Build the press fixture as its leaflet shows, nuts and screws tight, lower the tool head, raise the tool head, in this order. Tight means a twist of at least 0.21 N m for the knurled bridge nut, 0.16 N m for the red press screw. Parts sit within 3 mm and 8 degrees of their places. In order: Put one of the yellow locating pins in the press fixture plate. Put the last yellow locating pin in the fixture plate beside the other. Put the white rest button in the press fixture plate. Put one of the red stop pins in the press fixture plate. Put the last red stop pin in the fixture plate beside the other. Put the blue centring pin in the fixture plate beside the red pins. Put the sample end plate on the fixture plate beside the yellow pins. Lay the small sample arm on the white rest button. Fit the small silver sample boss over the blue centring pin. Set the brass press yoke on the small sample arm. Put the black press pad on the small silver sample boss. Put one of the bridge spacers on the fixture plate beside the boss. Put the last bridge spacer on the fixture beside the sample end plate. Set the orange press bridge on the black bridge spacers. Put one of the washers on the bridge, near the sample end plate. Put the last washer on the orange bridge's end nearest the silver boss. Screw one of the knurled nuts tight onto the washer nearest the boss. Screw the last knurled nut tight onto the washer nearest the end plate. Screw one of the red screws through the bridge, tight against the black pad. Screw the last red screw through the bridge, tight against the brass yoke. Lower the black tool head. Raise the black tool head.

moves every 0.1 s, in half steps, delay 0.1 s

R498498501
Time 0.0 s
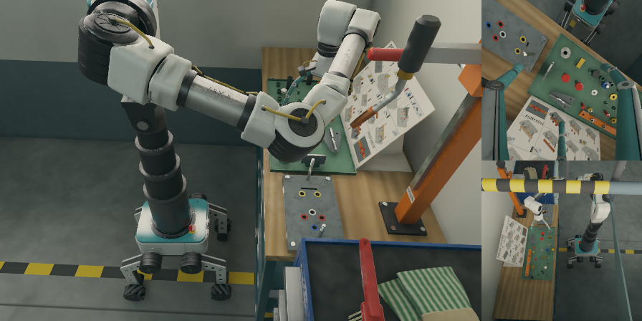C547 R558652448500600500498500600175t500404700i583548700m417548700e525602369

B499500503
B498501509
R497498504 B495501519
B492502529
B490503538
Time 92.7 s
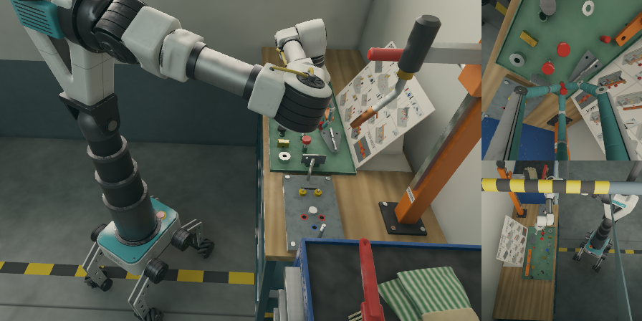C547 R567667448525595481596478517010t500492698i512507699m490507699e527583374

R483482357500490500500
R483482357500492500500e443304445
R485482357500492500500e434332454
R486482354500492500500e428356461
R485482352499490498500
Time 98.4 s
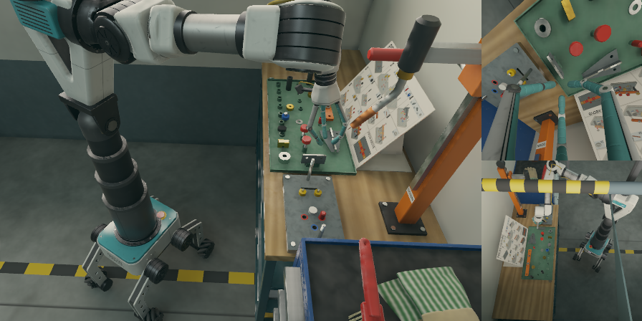C547 R570670440519597488586489550030t500478699i518510700m482511699e525562370

R514510575497496504500e502736528
R514514591495494504500
R515516615494490507500
R513520631493488508500
R515520639493488508500
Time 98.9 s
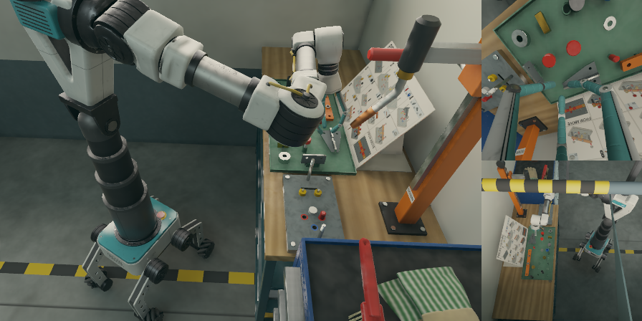C547 R574673459515598486584495554030t500478699i518510700m482511699e526606385

R516520641492488506500
R518520635494488505500
R515524621494488505500
R512528596
R507532561498494501500
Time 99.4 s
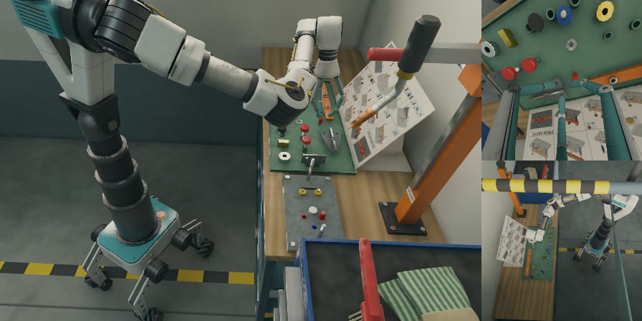C547 R577679486510598482580503560030t500478699i518510700m482511699e525617419

R503530530
R500520509
hold
hold
R497498499500500500500
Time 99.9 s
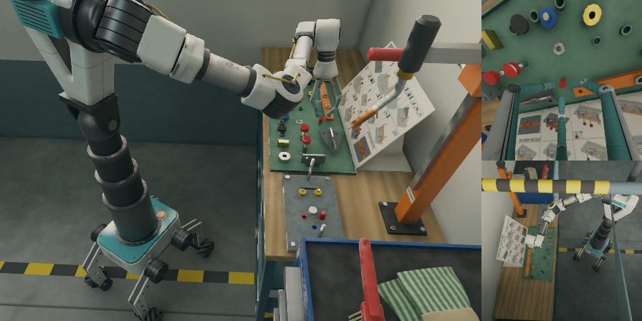C547 R578683490510598482579503561030t500478699i518510700m482511699e524618423

hold
hold
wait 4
R496496497
hold
hold
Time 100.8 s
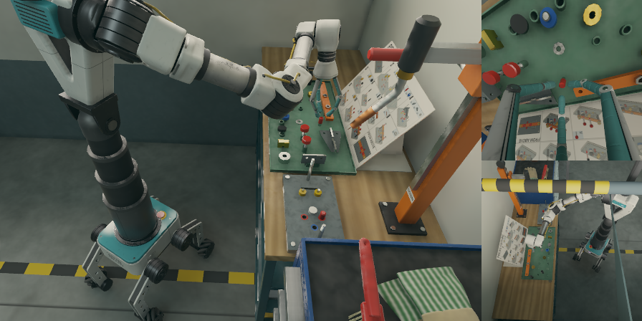C547 R578683490510598482579503561030t500478699i518510700m482511699e524618423

hold
R497498499
R496510497
R496524495
R496532495
R496530497
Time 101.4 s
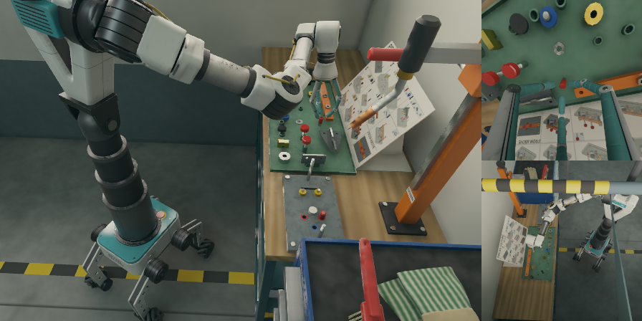C547 R578686489510598482579503561030t500478699i518510700m482511699e523619423

R497520499
hold
hold
hold
hold
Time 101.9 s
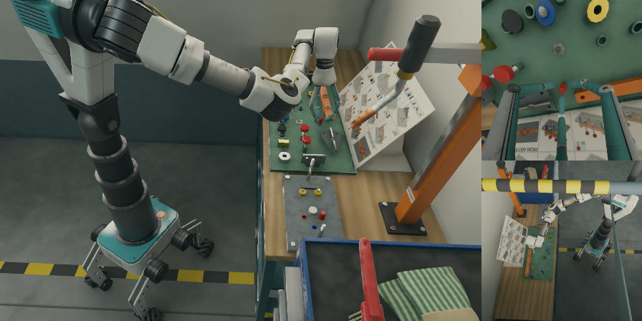C547 R578689489510598482579503561030t500478699i518510700m482511699e523620423

Rt500502500i497498500m502499500
Rt500504500i495497500m504498500
Rt500504500i495497500m504498500
Rt500504500i495497500m504498500
Rt500504500i495497500m504498500
Rt500504500i495497500m504498500
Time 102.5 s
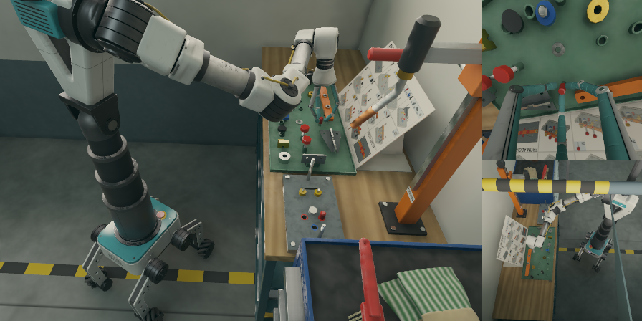C547 R578689489510598482579503561017t500484699i512506700m487508699e523620423

Rt500504500i495497499m504498500
Rt500501500i498499499m501499500
Rt500506498i490495496m509495497
Rt500512495i483491492m517490492
Rt500516494i479488490m522488490
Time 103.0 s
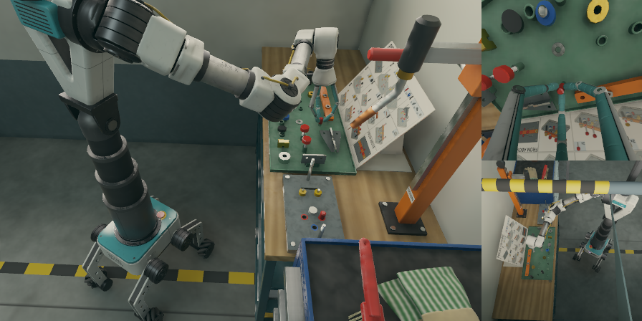C547 R578689489510598482579503561011t500487699i509505699m489507700e523620423

hold
R497492499m520487491
R497478499
R497460499
R495432498
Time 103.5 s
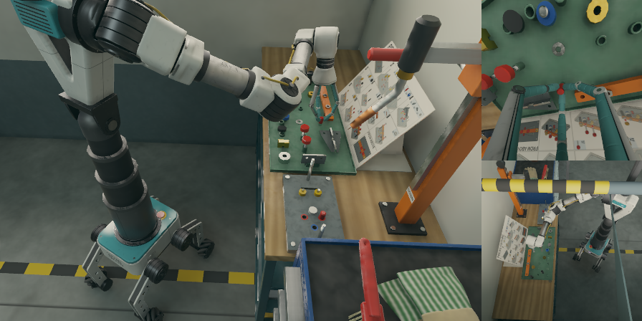C547 R578687489510598482579503561010t500488699i508504699m489507699e523619423

R491410491
R481398469499500498500e526456457
R468404442498500496500e534432413
R453432410498500496500i481490492e532426376
R441464389498502496500e519432358
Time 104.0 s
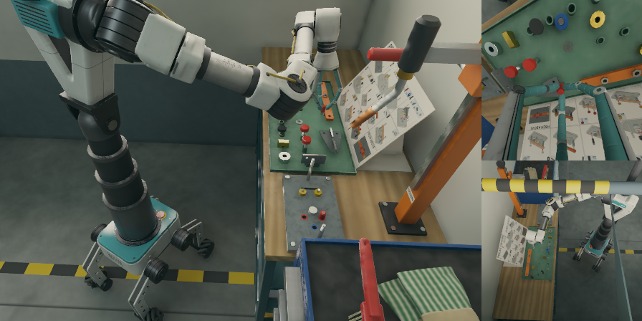C547 R574670482513598482579501562010t500488699i508504699m489507699e528610411

R434490379498502496500
R431502378499500494500
R432504375499500494500
R432506375499500494500m520486490
R433504377500500496500
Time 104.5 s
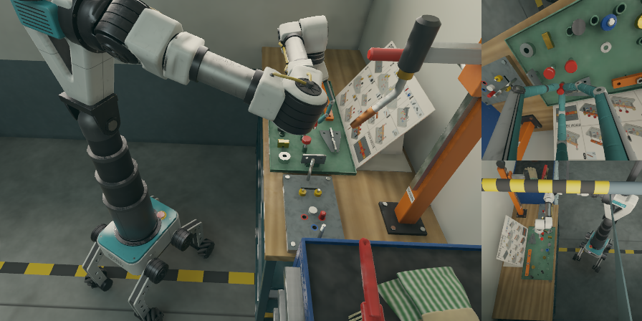C547 R562670456518597482579497561010t500488699i508504699m489507699e528593380

R431506378500500496500
R431506378500500496500
R430506376498500496500
R437508373498502496500
R445510371
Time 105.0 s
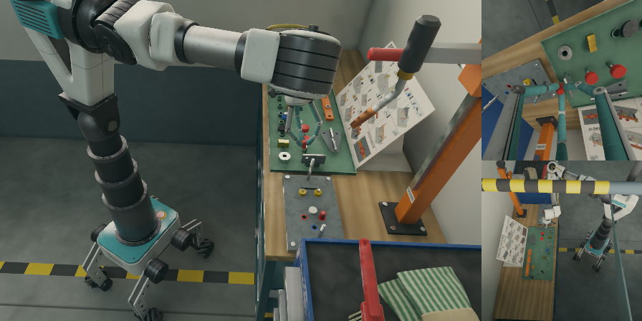C547 R549672431522596481579494562010t500488699i508504699m489507699e522556366

R457512368499502498500
R467514365
R478516364
R486518363500500500500
R497518364i481491492m520486490
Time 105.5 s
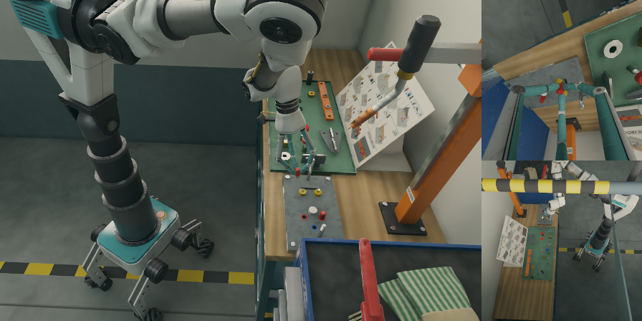C547 R543675404523595481579493561010t500488699i508504699m489507699e512534362

R506518369501500502500
R520522389501500506500
R529524413500500513500
R530528446500500520500
R522526472500500522500
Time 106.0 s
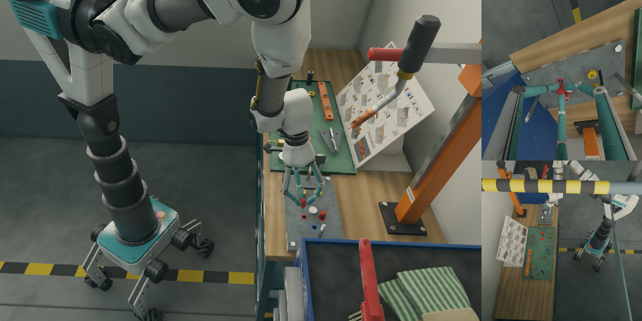C547 R547681382517597481579498561010t500488699i508504699m489507699e508528362

R509520491501500517500
R502512499
R498506501
R497502499
hold
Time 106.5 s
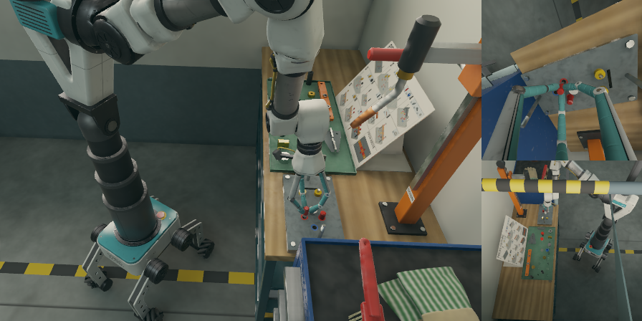C547 R548684381510598482579503561010t500488699i508504699m489507699e512529366

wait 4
R496498502
hold
hold
R499502503498500505500
R501504506495500509500
R501508506495500509500
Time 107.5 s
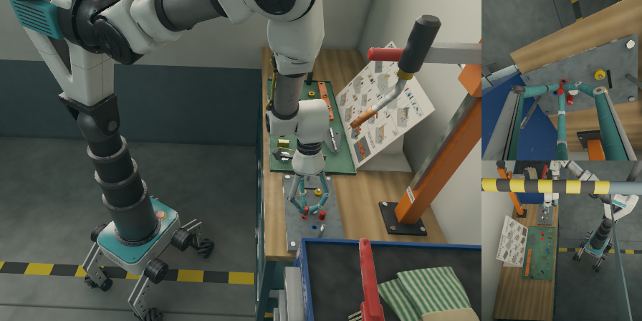C547 R548685381509598481579505561010t500488699i508504699m489506699e513530368

R500510504
R498512501t499514495i482491493
R496514500
R496518500
R496520500
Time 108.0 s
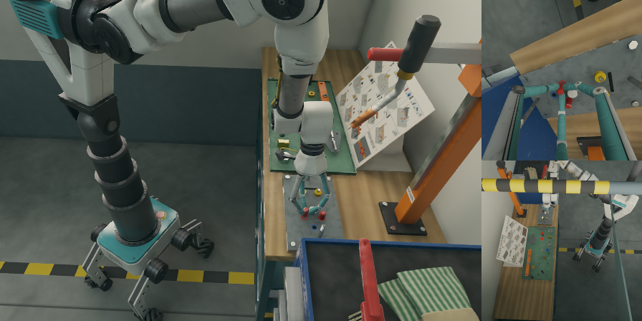C547 R548687382505598480579508561010t500488699i508504699m489506699e515533368

hold
R497506499
hold
hold
Rt499511496i487493495m516489493
